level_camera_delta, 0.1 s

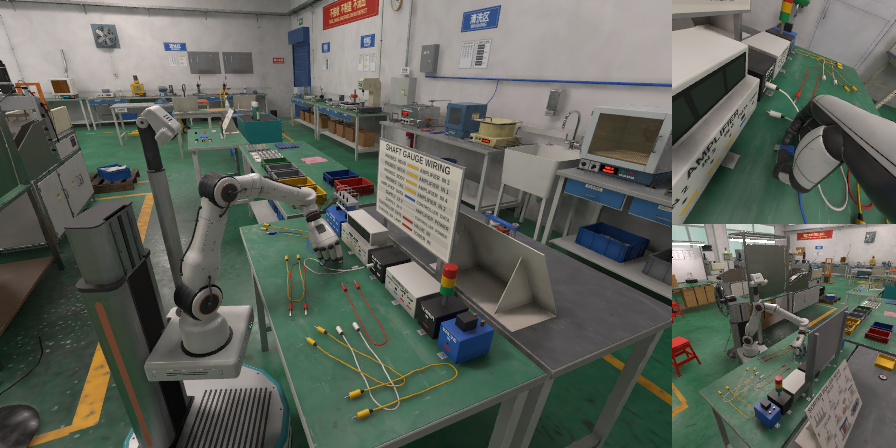R 8 728 1206, 29 95 10, 32 0 -95, 0, tips 24 51 154, 26 81 157, 9 65 89, -15 61 79, -31 59 72. Base. Camera 1554, 0 42 91, 100 0 0

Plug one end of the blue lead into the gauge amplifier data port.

R496506498499500501500t502513494i502487493m500500500r501500500l501500501
